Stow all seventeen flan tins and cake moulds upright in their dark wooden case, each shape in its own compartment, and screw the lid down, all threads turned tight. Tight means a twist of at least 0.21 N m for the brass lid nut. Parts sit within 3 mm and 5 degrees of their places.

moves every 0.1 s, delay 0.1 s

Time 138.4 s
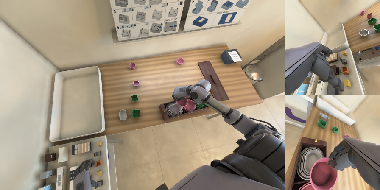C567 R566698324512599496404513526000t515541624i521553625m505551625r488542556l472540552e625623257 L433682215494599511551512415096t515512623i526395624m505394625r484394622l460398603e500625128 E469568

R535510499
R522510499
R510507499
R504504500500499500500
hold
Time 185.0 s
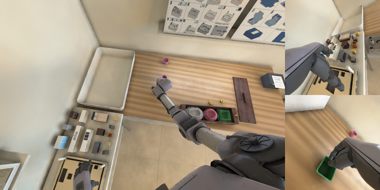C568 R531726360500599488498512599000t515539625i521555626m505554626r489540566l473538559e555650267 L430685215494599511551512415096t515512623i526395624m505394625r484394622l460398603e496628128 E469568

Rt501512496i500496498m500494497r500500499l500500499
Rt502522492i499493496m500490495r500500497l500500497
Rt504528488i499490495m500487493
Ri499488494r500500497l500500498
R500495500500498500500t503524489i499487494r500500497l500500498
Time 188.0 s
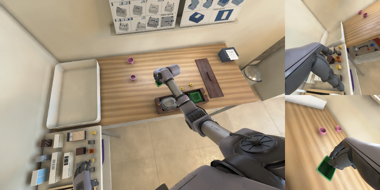C568 R538706366505599491439510579000t515542624i521555625m505553625r488543556l472540550e569647277 L437685217494599511549512414096t515512623i526395624m505394625r484394622l460398603e502628128 E469568

B483486424
B484486427
B485488433
B487489442
B490491452
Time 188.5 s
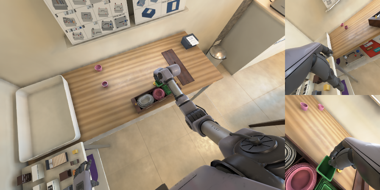C568 R530702364505599491439510578000t515542624i521555625m505553625r488543556l472540550e562643275 L430681214494599510550512414096t515512623i526395624m505394625r484394622l460398603e496625126 E469568

B493493463
B495496475
B497498488
hold
Rt503523490
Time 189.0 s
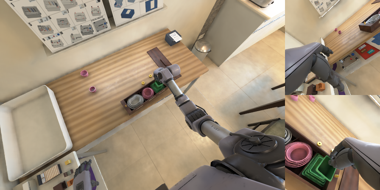C567 R529701366506599491436510577000t515542624i521555625m505553625r488543556l472540550e566641276 L433680213493599510552512415096t515512623i526395624m505394625r484394622l460398603e500623127 E469568

hold
hold
hold
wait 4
R500501500501499500500
R499506498504497501500
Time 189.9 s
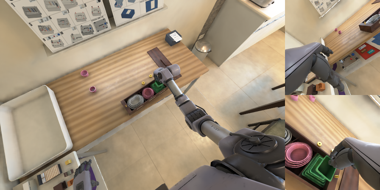C567 R528701366506599491436510576000t515542624i521555625m505553625r488543556l472540550e566641276 L433680213493599511552512415096t515512623i526395624m505394625r484394622l460398603e500623127 E469568

R497513497507494502500
R497519496507494502500
R498522497505496502500
R500520499
R500515500
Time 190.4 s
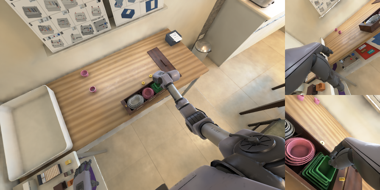C567 R527709365503600501430502572000t515542624i521555625m505553625r488543556l472540550e566643273 L433680213493599510552512415096t515512623i526395624m505394625r484394622l460398603e500623127 E469568

R500508500
hold
hold
R500500500
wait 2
R499500501
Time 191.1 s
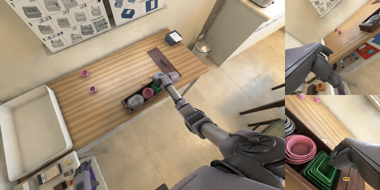C567 R527712365503600501430501572000t515542624i521555625m505553625r488543556l472540550e565643274 L433680213493599511552512415096t515512623i526395624m505394625r484394622l460398603e500623127 E469568

hold
hold
hold
R500500501
R500500501500499500500
hold
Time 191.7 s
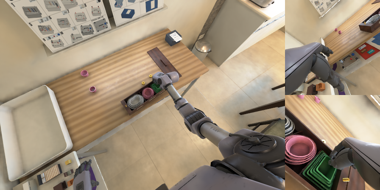C567 R527713366503600501430501572000t515542624i521555625m505553625r488543556l472540550e565642274 L433680213493599511552512415096t515512623i526395624m505394625r484394622l460398603e500623127 E469568

Rt503522490i499486494
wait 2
R500500501t501512496i499493497m500493496
Rt500501500i500501500m500499500
Rt500499500m500501500
Ri500501500
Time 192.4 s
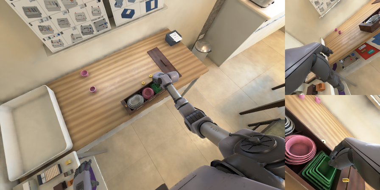C567 R527713366503600501430501571000t515540625i521556625m505553626r488543556l472540550e565642275 L433680213493599511552512415096t515512623i526395624m505394625r484394622l460398603e500623127 E469568

Rt500500499m500501499
Ri500501500m500501500
Rt500496500i500505500m500505500
Rt500492500i501508500m500507500r500498505l500499504
Rt500493500r500499505l500499505
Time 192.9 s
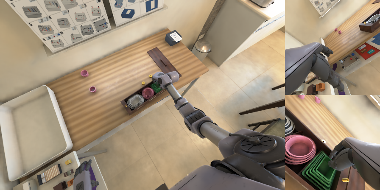C567 R527713366503600501430501571006t515537624i522559625m505557625r488543556l472540550e565642275 L433680213493599511552512415096t515512623i526395624m505394625r484394622l460398603e500623127 E469568

Rt500496500i500502500r500499505l500499505
Rt500499500i500499500m500504501r500499505l500499504
Ri500497500m500505501r500499505l500499504
R499493500501500501500l500499503
R499482500503499503500i500499500
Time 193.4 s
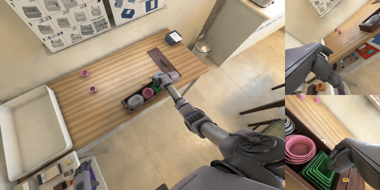C567 R527712366503600501430501571014t515532624i522562625m505560625r489540565l473538558e565642274 L433680213493599511552512415096t515512623i526395624m505394625r484394622l460398603e500623127 E469568

R495478499507499508500m500501500
R488482498511498514500m500499500
R484492497512497515500m500498500
R484501499510498513500
R488506500506499508500
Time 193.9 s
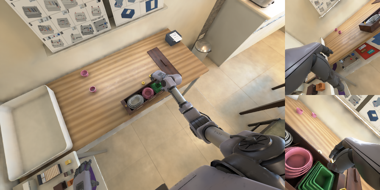C567 R521704366484597517429477567015t515532624i522561625m505562625r489540566l473538559e571644268 L433680213493599510552512415096t515512623i526395624m505394625r484394622l460398603e500623127 E469568

hold
hold
hold
B501500501
B506501506
B516501515
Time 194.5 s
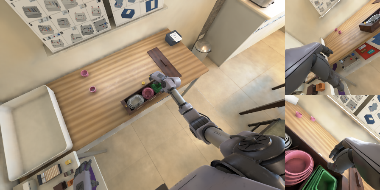C567 R519705366479596520430471566014t515532624i522561625m505561625r489540566l473538559e571645268 L433680213493599510552512416096t515512623i526395624m505394625r484394622l460398603e500623127 E469568

B527502525
B539503536
B548505545
B556506552
B563507558
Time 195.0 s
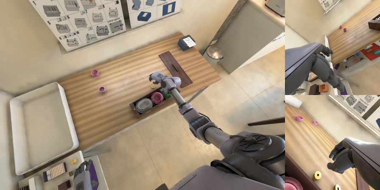C568 R518709367479596520429471564014t515532624i522561625m505561625r489540566l473538559e572648269 L435683212493599511553513416096t515512623i526395624m505394625r484394622l460398603e504626127 E469568

B565508560
B567508563
B567508563
B566508562
B560507557
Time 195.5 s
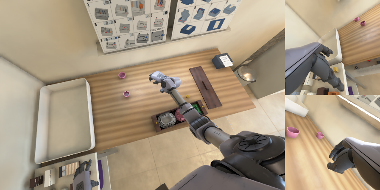C567 R507708375479596520427471562014t515532624i522561625m505561625r489540566l473538559e560648282 L428683218493599510556513418096t515512623i526395624m505394625r484394622l460398603e499626137 E469568

B553506551
B545505543
B535504533
B525502523
B514501513
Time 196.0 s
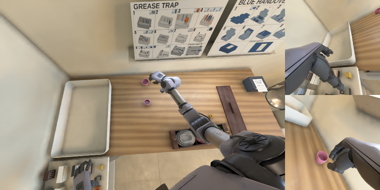C567 R513708370479596520429471564014t515532624i522561625m505561625r489540566l473538559e567647274 L432682215493599510554513417096t515512623i526395624m505394625r484394622l460398603e501626131 E469568

hold
R502501498
hold
hold
hold
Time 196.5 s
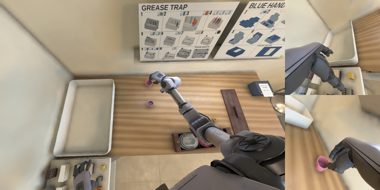C567 R518709370479596520430471566014t515532624i522561625m505561625r489540566l473538559e570648272 L433683217493599511552512415096t515512623i526395624m505394625r484394622l460398603e500626131 E469568

hold
hold
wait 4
R499510499
R497520498
R496528497500499500500
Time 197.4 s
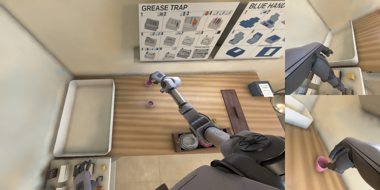C567 R518710370479596520430471566014t515532624i522561625m505561625r489540566l473538559e570648272 L433683217493599511552512415096t515512623i526395624m505394625r484394622l460398603e500626131 E469568

R497531498
R499527500
R500519500
R501510500
hold
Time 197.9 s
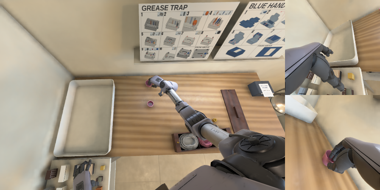C567 R517724369479596520430471565014t515532624i522561625m505561625r489540566l473538559e565647277 L433683217493599511552512415096t515512623i526395624m505394625r484394622l460398603e500626131 E469568

hold
hold
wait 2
R501500499
hold
hold
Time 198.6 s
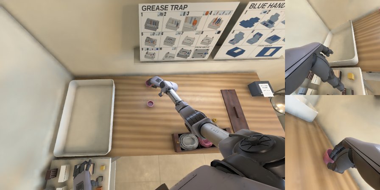C567 R517725369479596520430471565014t515532624i522561625m505561625r489540566l473538559e565647277 L433683217493599511552512415096t515512623i526395624m505394625r484394622l460398603e500626131 E469568

hold
Rt500501500i500499500m500498500
Rt500504500i500496500m500495500
Rm500495500
Rt500504500i500496500m500495500
Rt500504500i500496500m500495500
Rt500504500i500496500m500495500
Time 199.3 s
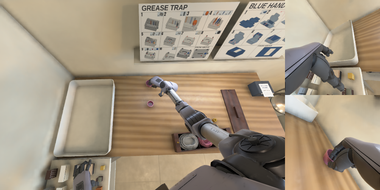C567 R517725369479596520430471565004t515537624i521556625m505555626r489540566l473538559e565647277 L433683217493599511552512415096t515512623i526395624m505394625r484394622l460398603e500626131 E469568

Rt500504500i500495500m500498500
Rt500501500i500498500
Rt501510496i500496498m500494497r500500499l500500499
Rt502519492i499492496m500490494r500500497l500500497
R500498500t503525489i499488495m500487493
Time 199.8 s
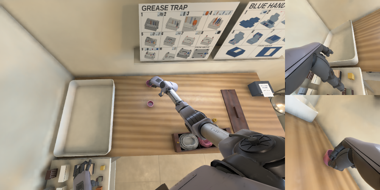C567 R518725369479596520430471565000t515539624i521554625m505553625r489540564l473538558e565647277 L433683217493599511552512415096t515512623i526395624m505394625r484394622l460398603e500626131 E469568

R501487500500498500500i499488495r500500497l500500498
R503475497500496500500r500500497l500500498
R509464491500494500500l500500498
R516460483500493500500r500500497l500500498
R527463473500490501500
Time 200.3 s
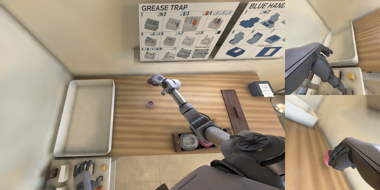C568 R522710362479596520426471561000t515540624i521554625m505552625r489540560l473538554e574647265 L430682216494599511550512414096t515512623i526395624m505394625r484394622l460398603e494626128 E469568

R535473464500488501500r500501497l500501498
R539484460500487501500
R540491458500486501500
R542496457500484501500r500501499l500501498
R542499457500483501500
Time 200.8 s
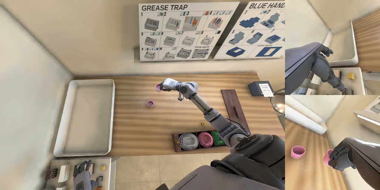C567 R541702344474595514413470539000t515540624i521554625m505552625r488542557l473539552e608638261 L433683217494599511552512415096t515512623i526395624m505394625r484394622l460398603e499626131 E469568

R541501459500482501500
R540501460499481501500
R541500459499480500500
R541500460500480500500
R540500461500480501500
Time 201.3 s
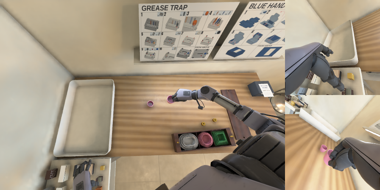C567 R560702324471596506405470511000t515540624i521554625m505552625r488542556l472540551e628619263 L433683217494599511552512415096t515512623i526395624m505394625r484394622l460398603e499626131 E469568

R540500461499480501500
R540499461499480501500
R542500459499480501500
R542500460500482501500
R542500459500483500500
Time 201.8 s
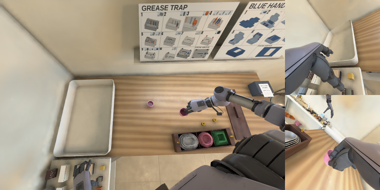C567 R583702301469595495408469475000t515540624i521554625m505552625r488542556l472540551e638600268 L433683217494599511552512415096t515512623i526395624m505394625r484394622l460398603e500626131 E469568

R542500458499484500500
R542500458499485500500
R542501458500486500500
R543501457500487500500
R541502459499490500500
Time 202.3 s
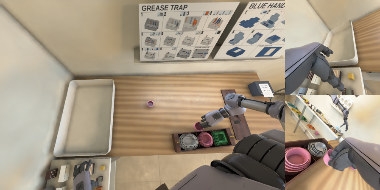C567 R605703278471595487418469452000t515540624i521554625m505552625r488542556l472540551e641591267 L433683217494599511552512415096t515512623i526395624m505394625r484394622l460398603e500626131 E469568

R537503464499491500500
R528505473500493500500
R517506482500496500500
R509504491
R504502497500499500500
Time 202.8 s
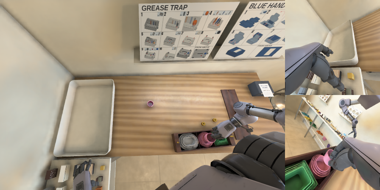C567 R617705265472595484424468444000t515540624i521554625m505552625r488542556l472540551e642592262 L433683217493599510552512415096t515512623i526395624m505394625r484394622l460398603e500626131 E469568

R501501500
hold
hold
hold
hold
R499506498501500496500
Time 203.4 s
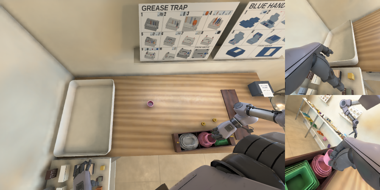C567 R618705265472595484424468443000t515540624i521554625m505552625r488542556l472540551e642592262 L433683217493599511552512415096t515512623i526395624m505394625r484394622l460398603e500626131 E469568

R497514496502500492500
R497520496502500493500
R498521498502500496500
R500519500
R500514500
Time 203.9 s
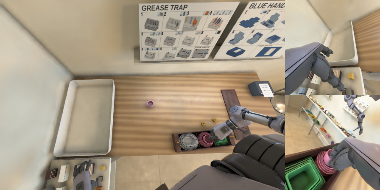C567 R617713264481597486422477442000t515540624i521554625m505552625r488542556l472540551e642598256 L433683217493599510552512415096t515512623i526395624m505394625r484394622l460398603e500626131 E469568

R500507500
R500502500
hold
hold
R499500500
Rt502522490i499487494r500501499l500501500
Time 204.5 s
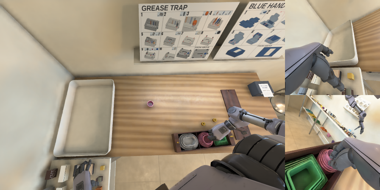C567 R617716264481597487422477442000t515540624i521554625m505552625r488542556l472540551e640602254 L433683217493599511552512415096t515512623i526395624m505394625r484394622l460398603e500626131 E469568

hold
hold
hold
hold
R500500500
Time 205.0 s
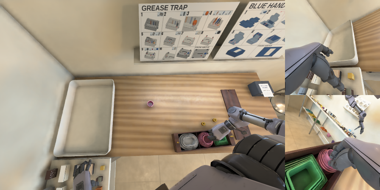C567 R617716264481597487422477442000t515540624i521554625m505552625r488543555l472541551e640602254 L433683217493599511552512415096t515512623i526395624m505394625r484394622l460398603e500626131 E469568

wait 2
Rt501511496i500494498m500494497
Rt501500500i500500501m500499500
Rt500499500i500501500m500501500
hold
Ri500500499m500501499
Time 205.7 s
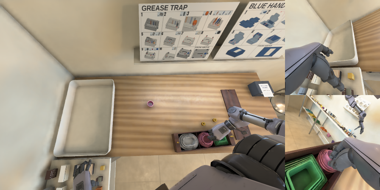C567 R617716264481597487422477442001t515538624i521555626m505554626r488543555l472541551e640602254 L433683217493599511552512415096t515512623i526395624m505394625r484394622l460398603e500626131 E469568

Rt500499500i500501500
Rt500495500i500505500m500505500r500500501
Rt500492500i501506499m500508499r500498505l500498504
Rt500491501i500505500m500507500r500499505l500499504
Rt500497500i500502500m500503500r500499505l500499504
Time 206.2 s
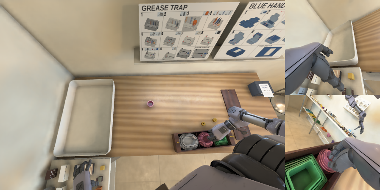C567 R617716264481597487422477442010t515534624i522560625m505559625r488542557l472540552e640602254 L433683217493599511552512415096t515512623i526395624m505394625r484394622l460398603e500626131 E469568

R500495500t500501500r500499505l500499504
R501485499t500502500m500499500r500499505l500499504
R501479499r500499504l500499503
R501479500l500499502
R500485500
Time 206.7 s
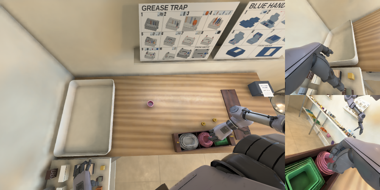C567 R617711264482597487422477442015t515532624i522562625m505562625r489541565l473538558e642594258 L433683217493599511552512415096t515512623i526395624m505394625r484394622l460398603e500626131 E469568

R500492500
R500496500
hold
hold
hold
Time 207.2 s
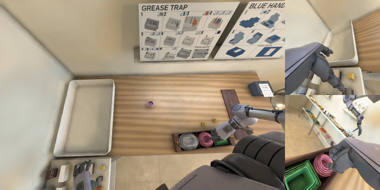C567 R617706264481597487422477442015t515532624i522562625m505561625r489540566l473537559e643588264 L433683217493599511552512415096t515512623i526395624m505394625r484394622l460398603e500626131 E469568

R488501507500500499500
R474502515501500498500
R459503523502500498500
R449504528502501498500
R444504531502501497500
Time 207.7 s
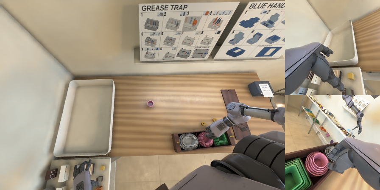C567 R605707271484598488421480442014t515532624i522562625m505561625r489540566l473537559e642593264 L433683217493599510552512415096t515512623i526395624m505394625r484394622l460398603e500626131 E469568

R442504532503501496500
R441504532504502495500
R440505533505502495500
R441505532505502495500
R442504532505502494500
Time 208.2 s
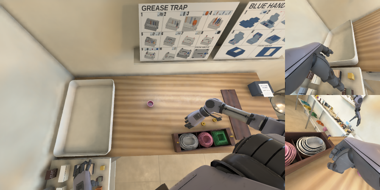C567 R577709286491599493419488443014t515532624i522562625m505561625r489540566l473537559e634612255 L433683217493599510552512415096t515512623i526395624m505394625r484394622l460398603e500627131 E469568

R441504532505502493500
R440504533505501493500
R441505532504501494500
R441505532504501494500
R441505532503501495500
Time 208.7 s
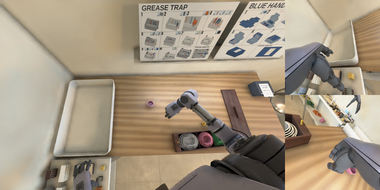C567 R544712305502600502417502445014t515532624i522562625m505561625r489540566l473537559e592647252 L433683217493599510552512416096t515512623i526395624m505394625r484394622l460398603e500626131 E469568

R441505532503501495500
R445504530503501496500
R449504527502500497500
R461503521502500497500
R475502514
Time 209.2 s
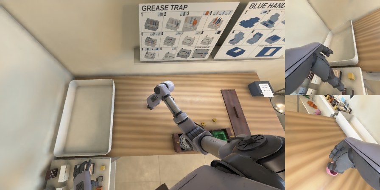C567 R517714320509600505416510447014t515532624i522562625m505561625r489540566l473537559e561652261 L433683217493599510552512416096t515512623i526395624m505394625r484394622l460398603e500626131 E469568

R487502507
R495501503
hold
hold
hold
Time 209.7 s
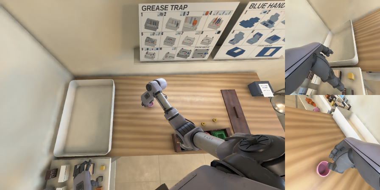C567 R509714324510599506416512447014t515532624i522562625m505561625r489540566l473537559e553650264 L433683217493599511552512415096t515512623i526395624m505394625r484394622l460398603e500626131 E469568

R499507500
R498514501
R498519501
R500520500
R500517500
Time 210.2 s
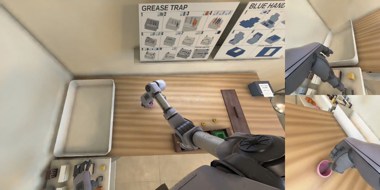C567 R509721324510599506416512447014t515532624i522562625m505561625r489540566l473537559e551650266 L433683217493599511552512415096t515512623i526395624m505394625r484394622l460398603e500626131 E469568

R500512500
hold
R500502499
hold
hold
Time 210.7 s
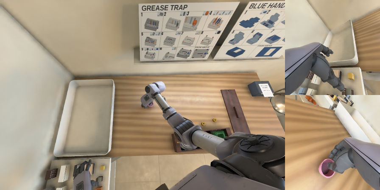C567 R509725324510599506416512447014t515532624i522562625m505561625r489540566l473537559e551649267 L433683217493599511552512415096t515512623i526395624m505394625r484394622l460398603e500626131 E469568

hold
hold
hold
R500500501
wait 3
Rt500501500m500498500
Rt500504500i500496500m500495500
hold
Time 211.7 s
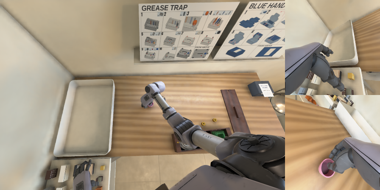C567 R509725324510599506416512447014t515532624i522562625m505561625r489540566l473537559e551649267 L433683217493599511552512415096t515512623i526395624m505394625r484394622l460398603e500626131 E469568

Rt500504500i500496500m500495500
Rt500504500i500496500m500495500
Rt500504500i500496500m500495500
Rt500504500i500496500m500496500
Rt500504500i500495500
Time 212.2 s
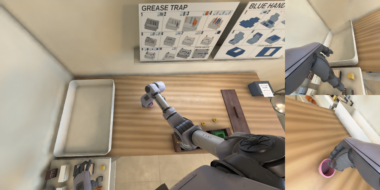C567 R509725325510599506416512447000t515539624i521555625m505553626r489540566l473537559e551649267 L433683217493599511552512415096t515512623i526395624m505394625r484394622l460398603e500626131 E469568

Rt500504498i500498499m500497498
Rt501514494i500494497m500493496r500500497l500501498
Rt503522490i499490495m500489494l500500497
Rt503523489i499489495m500489494r500500497
R500499499500501500500t503522490r500500497l500500498
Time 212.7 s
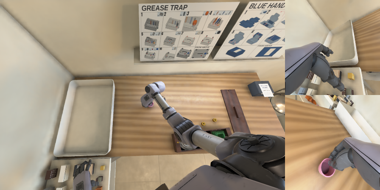C567 R509725324510599506416512447000t515541623i521553625m505551625r489540564l473538558e551649267 L433683217493599511552512415096t515512623i526395624m505394625r484394622l460398603e500626131 E469568

R505495495500507500500r500500497l500500498
R510490489500514500500r500500497l500500498
R515485484500524500500r500501497l500500498
R517482482500533500500
R517483483500538500500r500501497l500501498
